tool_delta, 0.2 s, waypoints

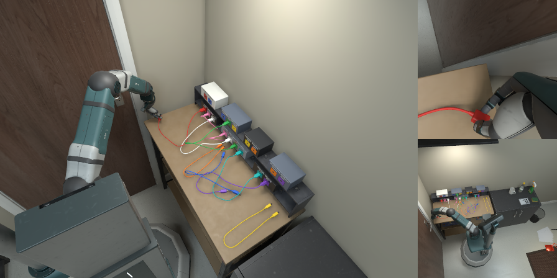R -262 937 958, 57 82 -4, -68 50 53, 5, tips 15 34 124, 16 63 125, 7 45 63. Base. Camera 977, 2 76 65, 100 -3 0

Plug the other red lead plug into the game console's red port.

R496493507498512528495t504524490i503477491m500500500 B500500500
